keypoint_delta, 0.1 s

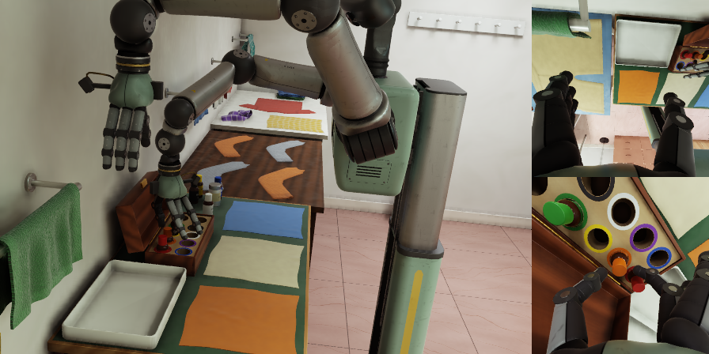R -214 633 1366, 0 100 -3, 73 -2 -69, 37, tips 0 -29 145, 23 103 129, 0 27 147, -23 98 133. L -223 310 989, 0 100 0, 9 0 100, 126, tips 0 76 145, 23 -74 147, 0 -74 147, -23 -74 147. Base. Camera 733, 3 33 94, 100 -8 0

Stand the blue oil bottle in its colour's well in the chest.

R502485509503500497496500503t500500500i500500500m500500500r500502498 L500500500501500500501500500 B500500500
